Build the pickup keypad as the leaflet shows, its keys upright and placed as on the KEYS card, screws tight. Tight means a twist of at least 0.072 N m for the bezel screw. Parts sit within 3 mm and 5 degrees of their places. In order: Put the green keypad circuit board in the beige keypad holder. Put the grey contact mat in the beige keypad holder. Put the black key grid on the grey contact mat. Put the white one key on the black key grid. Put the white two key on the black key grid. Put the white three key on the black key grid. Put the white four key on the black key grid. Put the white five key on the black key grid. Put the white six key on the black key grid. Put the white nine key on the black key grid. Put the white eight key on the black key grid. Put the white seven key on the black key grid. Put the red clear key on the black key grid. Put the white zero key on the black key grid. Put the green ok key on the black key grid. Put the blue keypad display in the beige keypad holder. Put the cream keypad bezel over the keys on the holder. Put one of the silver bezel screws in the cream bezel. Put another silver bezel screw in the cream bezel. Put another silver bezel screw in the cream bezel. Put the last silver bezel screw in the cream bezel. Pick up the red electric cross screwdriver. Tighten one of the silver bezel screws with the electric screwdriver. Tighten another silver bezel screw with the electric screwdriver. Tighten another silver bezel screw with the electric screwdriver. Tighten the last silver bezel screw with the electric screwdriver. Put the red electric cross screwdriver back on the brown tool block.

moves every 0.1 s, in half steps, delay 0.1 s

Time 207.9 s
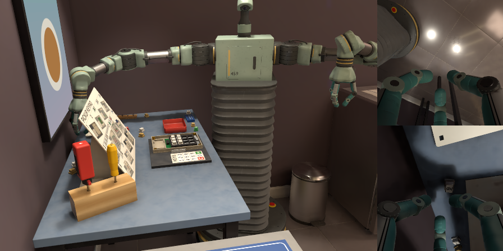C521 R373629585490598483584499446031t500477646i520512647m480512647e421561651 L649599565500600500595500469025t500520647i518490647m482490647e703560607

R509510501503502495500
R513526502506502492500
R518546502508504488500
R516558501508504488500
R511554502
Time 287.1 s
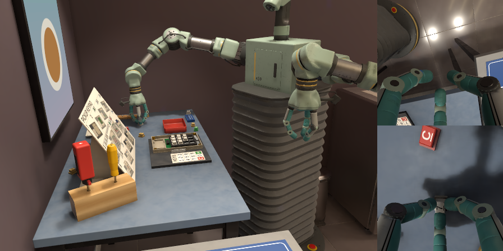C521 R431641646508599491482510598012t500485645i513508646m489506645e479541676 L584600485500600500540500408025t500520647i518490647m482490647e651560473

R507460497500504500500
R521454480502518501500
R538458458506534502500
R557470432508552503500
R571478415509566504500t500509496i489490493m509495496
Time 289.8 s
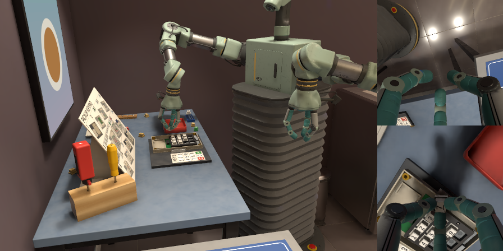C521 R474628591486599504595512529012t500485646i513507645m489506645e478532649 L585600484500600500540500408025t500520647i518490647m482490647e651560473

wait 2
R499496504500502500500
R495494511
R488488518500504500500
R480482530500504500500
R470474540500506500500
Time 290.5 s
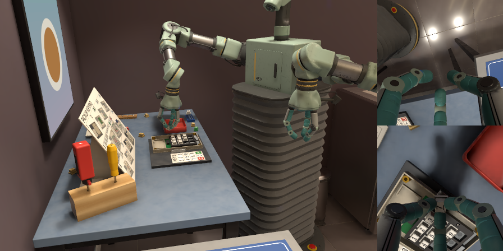C521 R473628592486599504595512528012t500485646i513507645m489506645e478532650 L585600484500600500540500408025t500520647i518490647m482490647e651560473

R461468553500510500500
R455460566498512499500
R450452580498514499500t500510494i489490493m505496497
R448446590499516497500
R448442600501518498500
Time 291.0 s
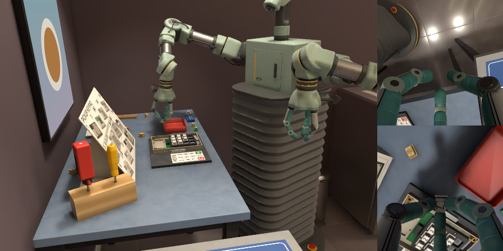C521 R465621603487599504597512522012t500485646i513507645m489506645e480528662 L585600484500600500540500408025t500520647i518490647m482490647e651560473

R452442608501522498500
R458440614499522497500e535476590
R464442619499524497500t500511495m507496497e541478592
R472444622498524499500t501512494i487488491m509495495e544482591
R481450623500526500500t501513493i485487490m511494494e547490591
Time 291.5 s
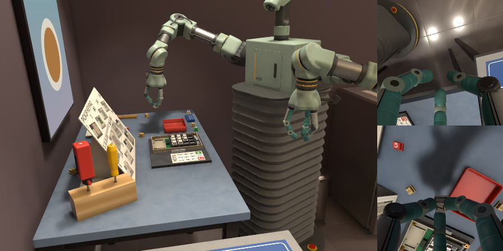C521 R455609625490599506599510507012t500485645i513507645m489506645e487523682 L585600485500600500540500408025t500520647i518490647m482490647e651560473

R490456620501524498500t501514493i484487489e547496586
R499464618499524497500e548504582
R508472612499524497500e549510580
R517480606499524497500e549518577
R522490598501522498500e548522572
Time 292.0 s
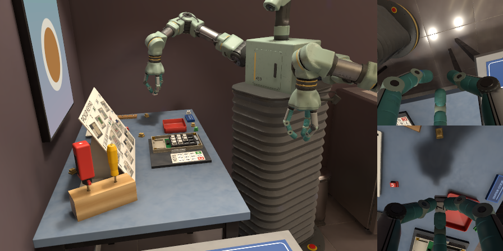C521 R453600652492600506599508487012t500486645i513507645m489506645e500524706 L585600485500600500540500408025t500520647i518490647m482490647e651560473

R529498588501520498500
R533506576501518498500
R535512563499516497500
R535516551499514497500e530546548
R535520541499512497500e528548544
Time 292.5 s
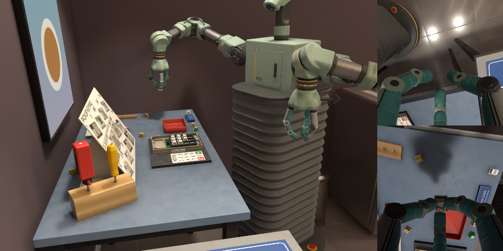C521 R459601668494600506597507475012t500486645i513507645m489506645e508530717 L585599485500600500540500408025t500520647i518490647m482490647e651560473

R536522532t501513494i486488491m508495496e524546536
R536526525500506500500t501511494i487489491m506496497e521542529
R539530514498504499500t501510495i489490493m504497498e519538525
R544538503t501510495e514536519
R559554482498498496500t501510495e502542511
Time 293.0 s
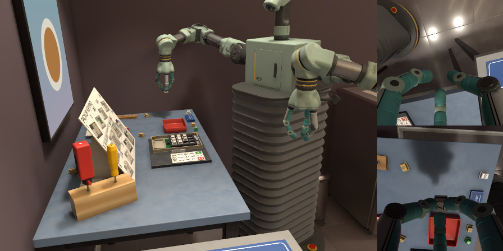C521 R466606674495600505595506469012t500485645i513507645m489506645e514540725 L584600485500600500540500408025t500520647i518490647m482490647e651560473

R571568450498490496500t501510495e483566500
R570564427496482495500e465598491
R556548419498478496500
R539528425497478498500
R531516434497480498500e456590465
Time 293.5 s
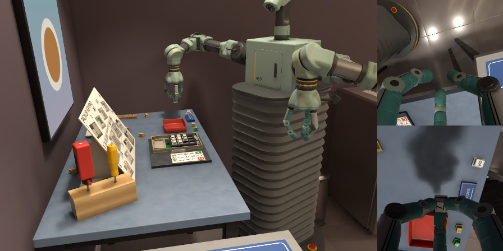C521 R478618664498600503597503476012t500485645i513507645m489506645e511554725 L585599485500600500540500408025t500520647i518490647m482490647e651560473

R526508440497482498500e460566463
R523504445498482499500
R521500449498482499500
R518498452498482499500e466536462
R518496456498484499500e466526457
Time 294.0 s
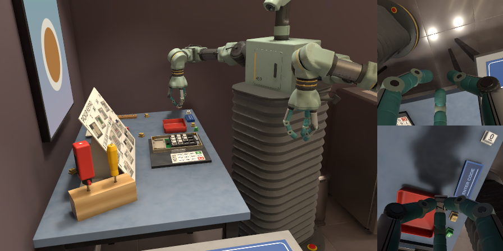C521 R483621651499600501599501490012t500485645i513507645m489506645e503569718 L585600485500600500540500408025t500520647i518490647m482490647e651560473

R514494461498484499500e470518462
R513494467498486499500e473514465
R509494472498488499500
R510494478498490499500
R509494484
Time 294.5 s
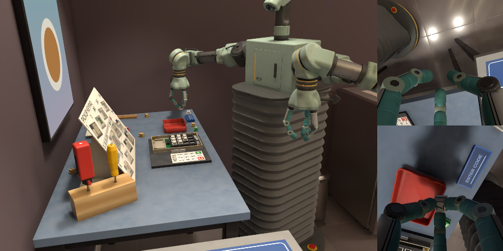C521 R485620643500600500600500501012t500485645i513507645m489506645e497573711 L585600485500600500540500408025t500520647i518490647m482490647e651560473

R505494489500496500500
hold
hold
hold
R506500477501502503500
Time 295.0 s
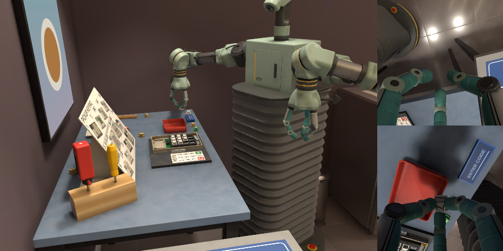C521 R486620640500600500600500504012t500485645i513507645m489506645e495574709 L585600485500600500540500408025t500520647i518490647m482490647e651560473

R508502450501506506500
R512506411503512509500
R513508385505518511500e429526366
R518510369504520512500e429508346
R517508363503522514500e435486341
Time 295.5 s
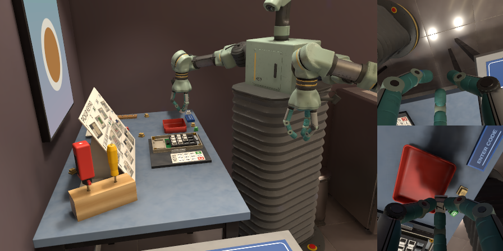C521 R487621628496600502600504498012t500485645i513507645m489506645e487579695 L585599485500600500540500408025t500520647i518490647m482490647e651560473

R519508363503522514500e445474336
R518508364503522514500e458464332
R518508364503520514500e470460336
R518510364501520516500e484454333
R518510364501520516500t501512494i487489491m506496497e496456337
